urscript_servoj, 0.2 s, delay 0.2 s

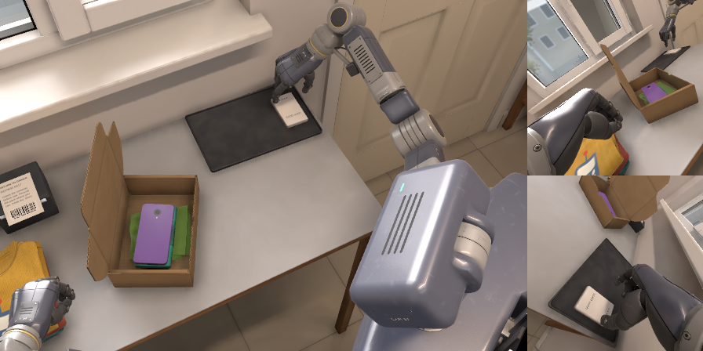R joints 59 69 -41 50 78 -95 -84, 544 -474 87, 16 -6 -99, 48 88 2, 44, tips 15 7 125, 15 87 126, 6 44 74, -10 40 66, -22 39 60. L joints 59 65 -62 80 103 -67 -41, 566 222 148, 16 -40 -90, -59 70 -41, 0, tips 15 -43 124, 21 -53 126, 4 -52 125, -13 -51 122, -28 -53 110. Torso joints 469. Base. Camera 42 340 1142, 33 -46 -83, -81 -58 0
servoj([1.0294, 1.2006, -0.7222, 0.8715, 1.3690, -1.6572, -1.4629]) # right
rq_move(139) # right
set_thumb([0.015, 0.007, 0.125]) # right
set_index([0.015, 0.087, 0.126]) # right
set_middle([0.006, 0.044, 0.074]) # right
set_ring([-0.010, 0.040, 0.066]) # right
set_little([-0.022, 0.039, 0.060]) # right
servoj([1.0305, 1.1326, -1.0742, 1.3887, 1.8061, -1.1776, -0.7230]) # left
rq_move(255) # left
set_thumb([0.015, -0.043, 0.124]) # left
set_index([0.021, -0.053, 0.126]) # left
set_middle([0.004, -0.052, 0.125]) # left
set_ring([-0.013, -0.051, 0.122]) # left
set_little([-0.028, -0.053, 0.110]) # left
set_torso([0.469])
set_base([0.000, 0.000, 0.0000])

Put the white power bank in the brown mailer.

servoj([1.0242, 1.2199, -0.7179, 0.8231, 1.3658, -1.6581, -1.5028]) # right
rq_move(138) # right
set_thumb([0.015, 0.006, 0.125]) # right
set_little([-0.021, 0.039, 0.059]) # right
set_thumb([0.015, -0.046, 0.123]) # left
set_index([0.021, -0.051, 0.125]) # left
